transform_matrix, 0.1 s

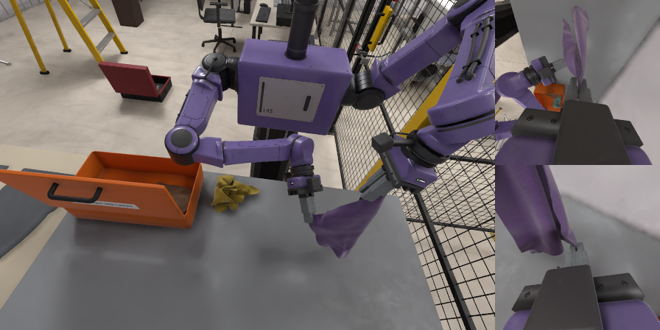R 451 104 1055, 81 27 -52, 49 -81 33, 2. L 469 180 1249, 9 -26 -96, 100 3 8, 6. Base. Camera 764 -62 1657, -62 -5 -78, -14 99 4
right matrix: 0.325 0.486 0.812 0.451 0.521 -0.808 0.275 0.104 0.789 0.334 -0.516 1.055; gripper: 0.002
left matrix: -0.012 0.996 0.088 0.469 0.966 0.035 -0.255 0.180 -0.258 0.082 -0.963 1.249; gripper: 0.006
base: 0.000 0.000 0.000

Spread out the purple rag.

right matrix: 0.334 0.588 0.736 0.438 0.612 -0.730 0.306 0.090 0.717 0.348 -0.604 1.061; gripper: 0.000
left matrix: -0.014 0.997 0.081 0.456 0.956 0.037 -0.290 0.190 -0.292 0.073 -0.954 1.241; gripper: 0.004
